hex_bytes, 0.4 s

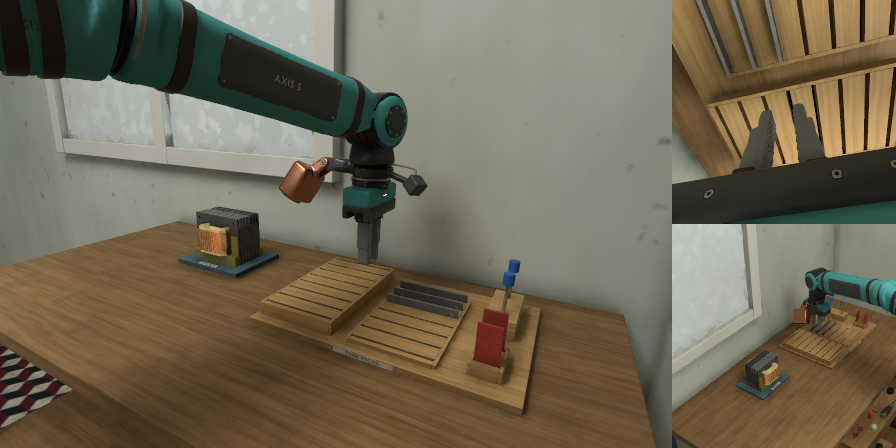R 59 233 649, -1 100 0, -50 0 -87, 20. Camera 324, 0 27 96, 100 -1 0

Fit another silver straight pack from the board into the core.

BD883691E800800800D16
